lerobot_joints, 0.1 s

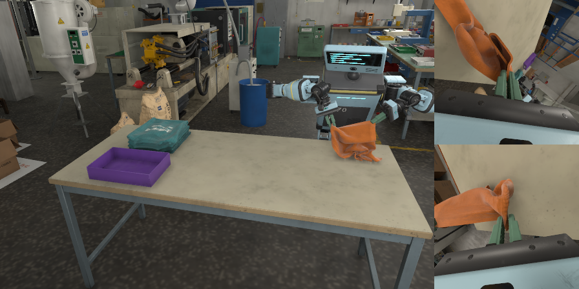R joints 135 43 -85 103 109 -78 62, 526 -124 159, 7 40 -91, 0 -91 -40, 11. L joints 123 50 -74 114 97 -47 108, 543 70 198, 34 -77 -54, 50 -34 79, 4. Torso joints 298. Base. Camera 2164 -304 788, -87 -25 -43, -26 97 -3
{"right_j1.pos": 135.1, "right_j2.pos": 42.9, "right_j3.pos": -84.6, "right_j4.pos": 102.6, "right_j5.pos": 108.7, "right_j6.pos": -77.9, "right_j7.pos": 61.8, "right_grip.pos": 10, "left_j1.pos": 122.6, "left_j2.pos": 49.6, "left_j3.pos": -74.0, "left_j4.pos": 114.1, "left_j5.pos": 96.5, "left_j6.pos": -46.8, "left_j7.pos": 107.6, "left_grip.pos": 4, "t1.pos": 297.8, "forward.pos": 0.0, "left.pos": 0.0, "turn_left.pos": 0.0}

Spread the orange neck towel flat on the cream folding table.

{"right_j1.pos": 135.8, "right_j2.pos": 43.7, "right_j3.pos": -81.6, "right_j4.pos": 99.9, "right_j5.pos": 111.5, "right_j6.pos": -78.1, "right_j7.pos": 59.1, "right_grip.pos": 6, "left_j1.pos": 125.7, "left_j2.pos": 48.3, "left_j3.pos": -72.9, "left_j4.pos": 111.8, "left_j5.pos": 98.9, "left_j6.pos": -50.8, "left_j7.pos": 112.6, "left_grip.pos": 0, "t1.pos": 297.8, "forward.pos": 0.0, "left.pos": 0.0, "turn_left.pos": 0.0}
